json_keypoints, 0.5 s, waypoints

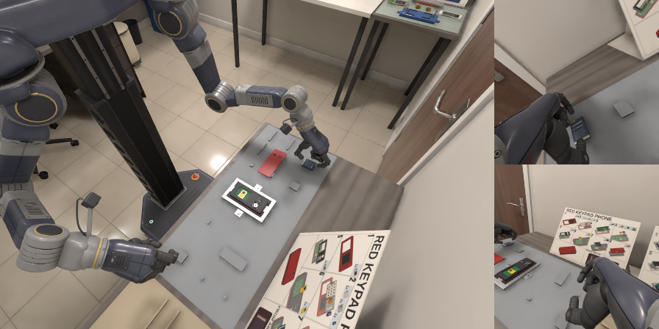R 421 -256 135, 9 51 -85, 97 16 20, 16, tips 17 25 106, 17 69 108, 6 43 74, -10 40 66, -21 39 60. L 562 248 26, 1 -15 -99, -100 -6 0, 32, tips 16 -14 109, 15 -80 109, 6 -43 74, -10 -40 66, -21 -39 59. Base. Camera 685 -276 736, -34 45 -82, 81 58 -2
{"right": {"points": [409.7, -318.1, 237.7, 403.3, -259.3, 131.8, 437.8, -253.7, 138.8], "thumb": [16.9, 25.3, 106.3], "index": [17.0, 68.6, 107.9], "middle": [6.5, 43.3, 73.7], "ring": [-9.6, 40.2, 65.7], "little": [-21.5, 39.3, 59.5]}, "left": {"points": [561.3, 265.8, 144.4, 536.4, 246.1, 25.8, 588.5, 249.1, 25.8], "thumb": [15.8, -14.5, 108.8], "index": [15.5, -79.7, 109.4], "middle": [6.5, -43.5, 74.5], "ring": [-9.6, -40.5, 66.0], "little": [-21.1, -38.6, 59.1]}, "base": [0.0, 0.0, 0.000]}

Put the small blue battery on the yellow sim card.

{"right": {"points": [412.2, -330.5, 238.5, 402.9, -271.1, 133.1, 437.2, -263.3, 140.7], "thumb": [17.0, 25.3, 106.3], "index": [16.8, 68.7, 107.9], "middle": [6.5, 43.2, 73.5], "ring": [-9.7, 40.2, 65.7], "little": [-21.4, 39.4, 59.4]}, "left": {"points": [561.3, 265.8, 143.8, 536.4, 246.0, 25.2, 588.4, 249.0, 25.2], "thumb": [14.9, -14.3, 108.7], "index": [15.1, -79.4, 109.1], "middle": [6.5, -43.5, 74.6], "little": [-20.9, -38.6, 59.2]}, "base": [-0.1, -0.1, 0.000]}
